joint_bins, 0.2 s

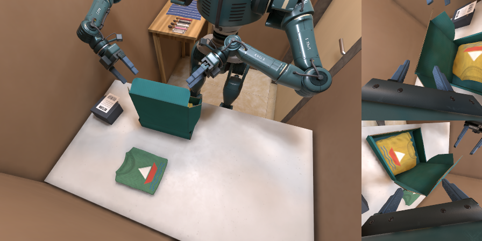R joints 79 65 -81 91 -53 67 12, 493 -242 309, 9 71 -70, -12 70 70, 100. L joints 64 37 -87 138 0 -76 7, 426 11 324, 83 -43 -35, -45 -15 -88, 61. Torso joints 508. Base. Camera 835 209 832, -42 -26 -87, -47 88 -4

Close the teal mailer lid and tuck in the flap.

129 126 128 125 129 132 128 231 131 130 138 129 152 124 144 148 128 128 128 128
